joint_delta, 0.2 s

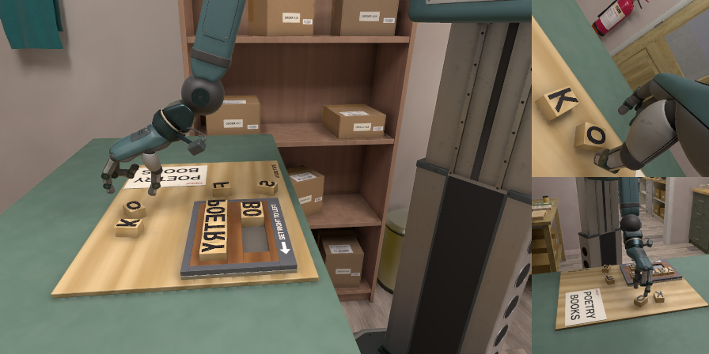R joints 32 80 83 -31 -16, 598 -333 68, 9 -25 -96, 93 -33 18, 40, tips 15 9 124, 15 84 125, 6 43 74. Torso joints 931. Base. Camera 734 325 359, -52 -76 -39, -82 57 0

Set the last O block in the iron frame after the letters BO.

R513502508483684499t500499500i500501500m500500500 B500500500
